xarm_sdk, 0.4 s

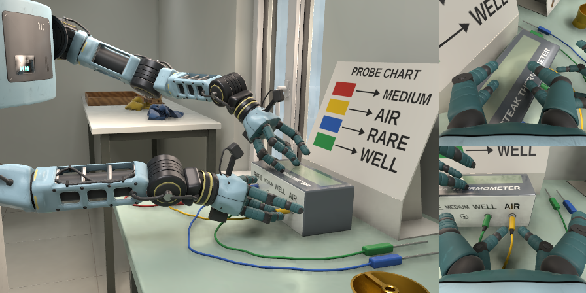R 665 -165 57, 87 40 -29, 42 -91 0, 112, tips 19 -92 115, 19 92 115, -19 17 131, -19 -17 131. L 702 -39 117, 67 -42 -62, -53 -85 0, 46, tips 19 31 131, 19 -31 131, -19 -33 131, -19 32 131. Base. Camera 625 -939 326, -8 98 -20, 100 9 1
right.set_servo_cartesian([665.3, -165.1, 57.5, -179.5, -73.2, 24.5])
right.set_gripper_position(850)
right.move_thumb(18.6, -92.4, 114.7)
right.move_index(18.6, 91.6, 115.1)
right.move_middle(-18.6, 16.8, 130.9)
right.move_ring(-18.6, -16.8, 131.2)
left.set_servo_cartesian([702.2, -39.1, 116.9, -179.9, -51.9, -32.1])
left.set_gripper_position(348)
left.move_thumb(18.6, 31.1, 131.3)
left.move_index(18.6, -30.9, 131.4)
left.move_middle(-18.6, -33.2, 130.8)
left.move_ring(-18.6, 32.4, 130.7)
base.move(0.0, 0.0, 0.0)

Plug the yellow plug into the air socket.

right.set_servo_cartesian([663.8, -166.0, 56.8, -179.6, -73.5, 24.6])
right.move_index(18.6, 91.4, 115.3)
right.move_middle(-18.6, 16.7, 131.0)
right.move_ring(-18.6, -17.5, 130.8)
left.set_servo_cartesian([702.9, -38.6, 107.4, -179.8, -51.3, -31.9])
left.set_gripper_position(354)
left.move_thumb(18.6, 31.3, 131.4)
left.move_index(18.6, -31.3, 131.4)
left.move_middle(-18.6, -33.9, 132.1)
left.move_ring(-18.6, 39.5, 132.7)
base.move(-0.1, 0.0, 0.0)
